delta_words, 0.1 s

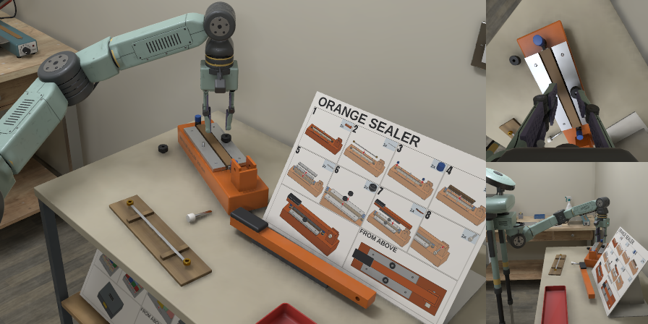R -35 674 1242, 0 100 0, 100 0 6, 34. Base. Camera 1630, 2 53 85, 100 -3 0

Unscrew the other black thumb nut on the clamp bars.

R right 14 down 1 near 4 cw 7 B500500500
